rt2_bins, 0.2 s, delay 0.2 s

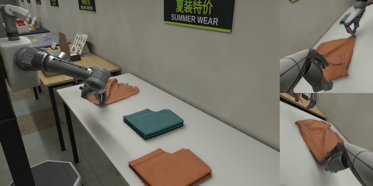R 489 -150 839, 4 3 -100, 82 57 5, 0, tips 21 60 129, 31 62 138, 5 46 130, -11 49 129. L 481 176 919, 4 -3 -100, -82 57 -5, 48, tips 13 -18 134, 25 -82 135, 6 -83 135, -12 -83 132. Base. Camera -158 -1598 1587, 52 75 -40, 81 -58 -4

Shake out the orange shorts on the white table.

0 128 128 128 128 128 128 255 128 128 128 128 128 128 128 128 128 128 128 128 127 124 114 128 127 117 147 128 131 128 128 128 128 128 128 128 128 128 128 128 128 128
